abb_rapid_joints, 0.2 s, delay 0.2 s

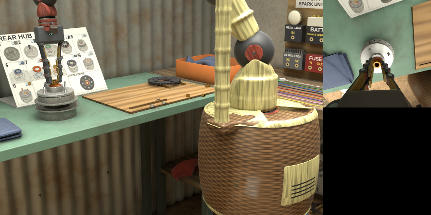R joints -44 30 20 64 5 70 49, 513 494 981, -11 1 -99, -12 -99 1, 23. Torso joints 153. Base. Camera -975 1071 1306, 79 -55 -27, -57 -82 -1
MoveAbsJ [-43.8,29.7,20.0,64.1,4.9,70.0,49.0], vmax, fine, tool0;
g_MoveTo 22.5;
Set_torso [152.5];
Set_base [0.0,0.0,0.0];

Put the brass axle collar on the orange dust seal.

MoveAbsJ [-43.7,30.1,20.1,64.0,5.0,70.0,48.8], vmax, fine, tool0;
g_MoveTo 14.1;
